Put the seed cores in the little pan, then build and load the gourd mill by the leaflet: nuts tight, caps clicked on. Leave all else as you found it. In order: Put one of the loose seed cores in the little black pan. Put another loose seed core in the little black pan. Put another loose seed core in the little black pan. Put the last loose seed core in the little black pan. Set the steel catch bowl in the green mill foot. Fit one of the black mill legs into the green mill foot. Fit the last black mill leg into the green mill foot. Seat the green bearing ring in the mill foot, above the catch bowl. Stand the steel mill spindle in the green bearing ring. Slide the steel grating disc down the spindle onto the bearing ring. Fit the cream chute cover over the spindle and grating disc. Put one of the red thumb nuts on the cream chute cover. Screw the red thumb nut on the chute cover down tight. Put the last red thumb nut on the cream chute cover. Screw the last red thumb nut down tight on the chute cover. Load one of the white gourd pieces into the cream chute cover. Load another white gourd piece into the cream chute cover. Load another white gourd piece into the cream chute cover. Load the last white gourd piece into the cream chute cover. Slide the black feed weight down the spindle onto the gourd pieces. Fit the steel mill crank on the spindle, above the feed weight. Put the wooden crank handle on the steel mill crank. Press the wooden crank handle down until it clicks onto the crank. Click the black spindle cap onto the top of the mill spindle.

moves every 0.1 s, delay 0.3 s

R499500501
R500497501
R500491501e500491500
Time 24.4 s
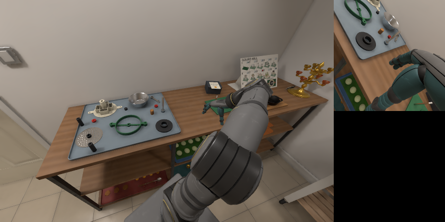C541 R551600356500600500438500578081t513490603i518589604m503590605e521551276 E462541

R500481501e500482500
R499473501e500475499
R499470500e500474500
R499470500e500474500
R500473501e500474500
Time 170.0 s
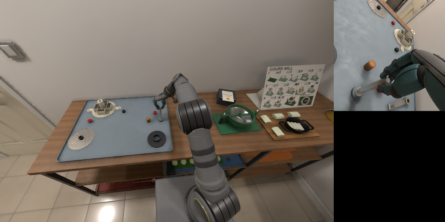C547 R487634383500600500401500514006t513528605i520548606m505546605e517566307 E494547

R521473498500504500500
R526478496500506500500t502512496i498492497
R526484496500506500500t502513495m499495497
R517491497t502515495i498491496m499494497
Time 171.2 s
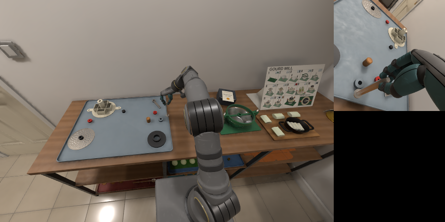C547 R497623381500600500402500522004t512529604i521547606m506545605e521561302 E494547

R560472511500524501500
R561472511500525501500
R564476510500525501500
R565481509500526500500
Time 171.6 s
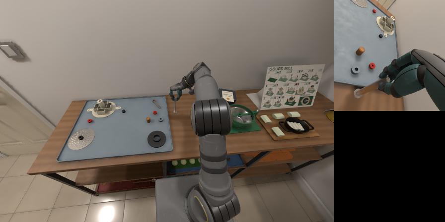C547 R512616384499600501409499542004t512529604i521547606m506545605e525559300 E494547

R567488507500526500500
R567493505501526500500
R568498502501526501500
R568499500501526501500t503514495e510502503
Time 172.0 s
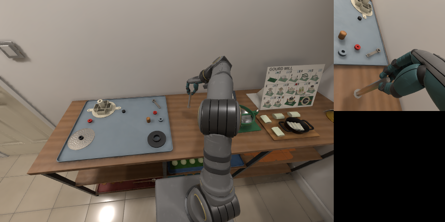C547 R534608388498600501426498568004t512529604i521547606m506545605e529558299 E494547

R568500498501526500500e509503505
R568499496501526500500e510504506
R568500494501526500500
R568499491501525500500
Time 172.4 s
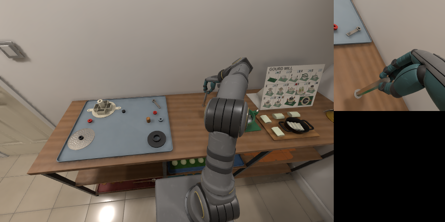C547 R558608389497600502451497587004t513529604i521547606m506545605e533558300 E494547

R567500489501525500500
R566501488501525500500
R566504486501525500500
R563509485500524500500
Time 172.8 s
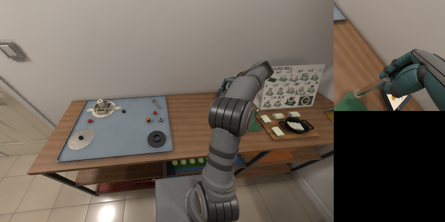C547 R581607387498600504480496598004t513529604i521547606m506545605e537559302 E494547

R555515485500521499500e512510510
R544518488500517499500e509509510
R528513492501511499500i497490496e505506507
R513506496
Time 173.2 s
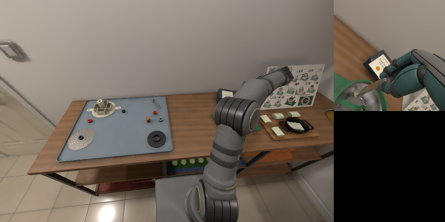C547 R604609382499600505509495599004t513529604i521547606m506545605e543561304 E494547

hold
hold
hold
hold
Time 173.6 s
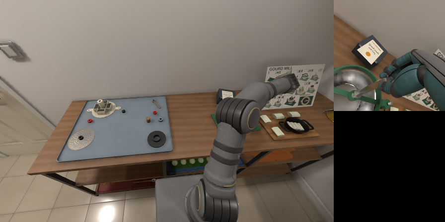C547 R613614379500600506521494598004t513529604i521547606m506545605e545564307 E494547

hold
R499500500
hold
hold
R499499501
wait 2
R500504500
R500508499
